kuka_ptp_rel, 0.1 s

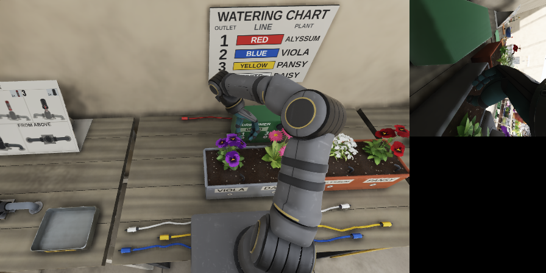R joints 25 44 48 90 -50 102 113, 426 -13 993, -48 7 -87, 0 -100 -8, 24, tips 13 21 104, 20 58 106, 5 58 105. Torso joints 595. Base. Head -3 53. Camera 13 155 1558, 60 -3 -80, -5 -100 0

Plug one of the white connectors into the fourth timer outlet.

PTP_REL {A1 -0.79, A2 1.60, A3 -0.87, A4 -0.06, A5 -0.66, A6 -1.03, A7 0.28}
